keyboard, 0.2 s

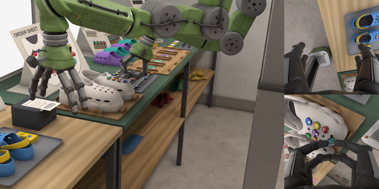R -30 531 1568, -40 90 -17, 91 41 4, 10, tips 18 -13 131, 18 13 131, -18 6 128, -18 -7 128. L -201 399 970, 0 100 0, -83 0 56, 126, tips 18 74 147, 18 -74 147, -18 -74 147, -18 74 147. Base. Camera 626, 2 36 93, 100 -4 0

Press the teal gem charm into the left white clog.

R> a3 f8 w1 x10
